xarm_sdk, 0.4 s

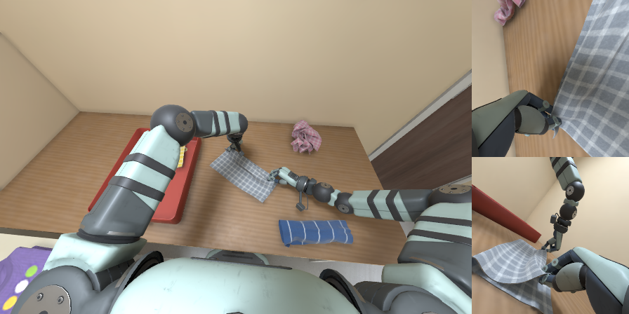R 447 -117 29, 18 59 -79, 60 57 56, 0, tips 14 36 105, 23 41 105, 6 40 104, -8 36 47. L 591 76 28, -9 53 -84, -73 54 42, 0, tips 15 -37 104, 24 -43 106, 4 -36 104, -8 -36 47. Base. Head 5 55. Camera 127 4 639, 57 5 -82, 9 -100 0
right.set_servo_cartesian([447.1, -117.3, 29.2, 144.5, -15.0, 143.6])
right.set_gripper_position(0)
right.move_thumb(13.5, 35.9, 104.9)
right.move_index(22.7, 40.6, 105.1)
right.move_middle(6.2, 39.6, 104.5)
right.move_ring(-8.3, 35.9, 46.8)
left.set_servo_cartesian([590.7, 75.7, 28.1, 153.7, 20.0, -135.9])
left.set_gripper_position(0)
left.move_thumb(14.6, -37.5, 104.4)
left.move_index(24.1, -43.3, 105.9)
left.move_middle(4.2, -35.9, 103.9)
left.move_ring(-8.4, -35.8, 46.8)
base.move(0.0, 0.0, 0.0)
head.move(5.0, 55.0)

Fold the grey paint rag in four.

right.set_servo_cartesian([447.0, -117.4, 29.2, 144.5, -15.0, 143.6])
right.set_gripper_position(296)
right.move_thumb(12.4, 15.9, 104.4)
right.move_index(20.4, 61.3, 105.4)
right.move_middle(5.7, 58.5, 105.4)
right.move_ring(-8.3, 33.6, 54.2)
left.set_servo_cartesian([590.9, 75.8, 28.0, 153.6, 20.0, -135.9])
left.set_gripper_position(286)
left.move_thumb(12.8, -16.5, 104.9)
left.move_index(19.8, -62.7, 105.5)
left.move_middle(5.3, -58.7, 105.0)
left.move_ring(-8.4, -33.5, 54.1)
